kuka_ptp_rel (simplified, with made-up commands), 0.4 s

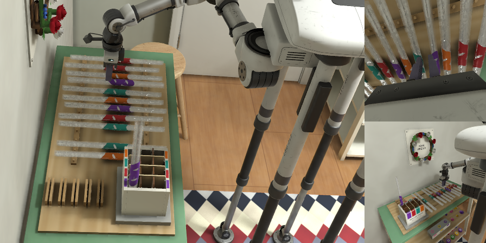R joints 79 102 -107 102 -79 68 19, 687 -250 79, 4 4 -100, 1 -100 -4, 16. Torso joints 642. Base. Camera 688 1304 1366, -13 -71 -69, -99 6 13

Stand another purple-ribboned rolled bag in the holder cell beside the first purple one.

PTP_REL {A1 -0.15, A2 0.19, A3 -0.51, A4 -0.67, A5 -0.21, A6 0.56, A7 -0.50}
GRIP(26.4)
